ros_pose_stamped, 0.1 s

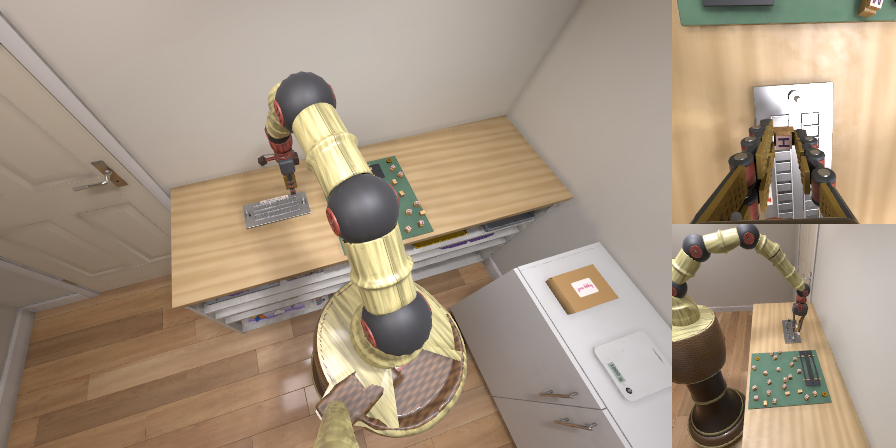R 667 -128 96, -9 3 -99, -92 37 10, 21. Base. Camera 33 149 1015, 38 -30 -88, -62 -79 0
pose: {position: {x: 0.6673, y: -0.1284, z: 0.0957}, orientation: {x: 0.559, y: -0.828, z: -0.041, w: 0.030}}
gripper: {position: 0.0213}
base: {forward: 0.0000, left: 0.0000, turn_left: 0.000}

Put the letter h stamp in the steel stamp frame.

pose: {position: {x: 0.6679, y: -0.1277, z: 0.0899}, orientation: {x: 0.559, y: -0.828, z: -0.040, w: 0.029}}
gripper: {position: 0.0167}
base: {forward: 0.0001, left: 0.0000, turn_left: 0.000}
